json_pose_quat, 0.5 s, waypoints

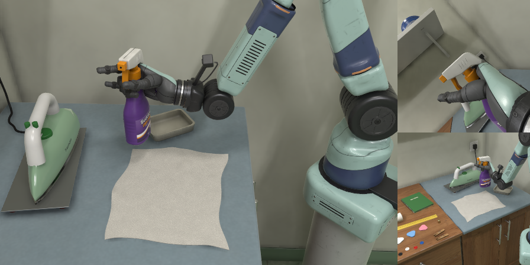R 395 427 220, 7 100 6, 96 -8 28, 48, tips 55 2 121, 23 97 127, 6 34 70, -8 27 74, -29 104 102. Camera -288 812 635, 60 -56 -57, -68 -73 0
{"arm": {"position": [0.395, 0.427, 0.220], "rotation": [0.416, -0.431, -0.534, -0.597], "gripper": 0.048, "thumb": [0.055, 0.002, 0.121], "index": [0.023, 0.097, 0.127], "middle": [0.006, 0.034, 0.070], "ring": [-0.008, 0.027, 0.074], "little": [-0.029, 0.104, 0.102]}}

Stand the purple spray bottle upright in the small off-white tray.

{"arm": {"position": [0.443, 0.349, 0.215], "rotation": [0.280, -0.534, -0.429, -0.673], "gripper": 0.049, "index": [0.023, 0.095, 0.127], "middle": [0.006, 0.035, 0.067], "ring": [-0.008, 0.027, 0.069], "little": [-0.028, 0.104, 0.102]}}
